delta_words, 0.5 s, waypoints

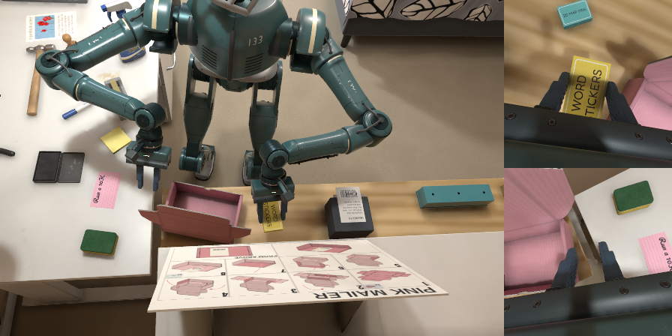R -207 1042 441, -8 82 -56, -99 0 15, 32. L 145 1060 363, 8 86 -50, -99 0 -16, 54. Base. Camera 1223, 7 90 44, 100 -8 0

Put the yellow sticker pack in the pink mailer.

R right 0 L left 155 down 8 away 20 cw 19 close 5
